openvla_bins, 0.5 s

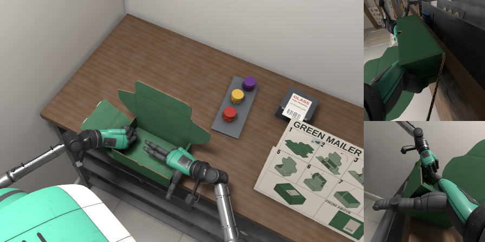R -57 158 1200, -42 24 88, -71 -68 -15, 96, tips 102 -14 79, 27 146 94, 4 156 100, -8 28 86, -17 31 78. L -187 37 1232, 33 -41 85, -91 -37 18, 0, tips 12 -38 124, 25 -49 125, 7 -51 124, -10 -43 56, -22 -41 51. Base. Camera 1124, 5 -52 -85

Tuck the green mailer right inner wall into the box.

137 135 128 105 154 110 255 128 128 128 128 128 128 128 128 128 128 128 128 128 128 128 128 128 128 128 128 128 0 128 128 128 128 128 128 128 128 128 128 128 128 128 128 128 128 128 128
